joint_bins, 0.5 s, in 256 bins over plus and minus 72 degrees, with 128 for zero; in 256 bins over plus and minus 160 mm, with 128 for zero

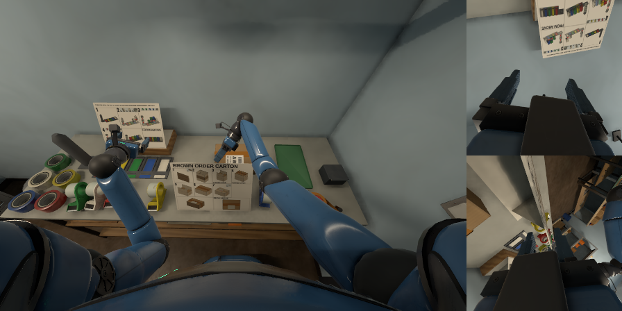R joints -15 47 52 47 -111 130, 572 77 287, -43 59 -69, -84 2 54, 40. L joints 30 10 130 19 -75 144, 568 422 428, 90 17 -40, -2 93 35, 94. Torso joints 845. Base. Head 0 52. Camera 106 0 904, 61 0 -79, 0 -100 0

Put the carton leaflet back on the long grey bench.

137 126 140 129 133 129 109 128 128 128 128 128 128 255 128 128 128 128 128 128
